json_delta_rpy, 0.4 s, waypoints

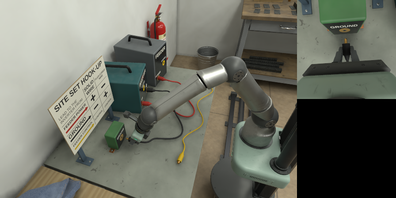R 611 303 49, 45 1 -89, 2 -100 0, 23. Base. Camera 271 820 857, 31 -67 -67, -93 -36 -7

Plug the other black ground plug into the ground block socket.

{"arm": {"position": {"x": 10.1, "y": 0.5, "z": 0.5}, "rotation": {"roll": 0.1, "pitch": -0.1, "yaw": 0.1}, "grip": 0.00}, "base": {"forward": 0.0, "left": -0.1, "turn_left": 0.0}}
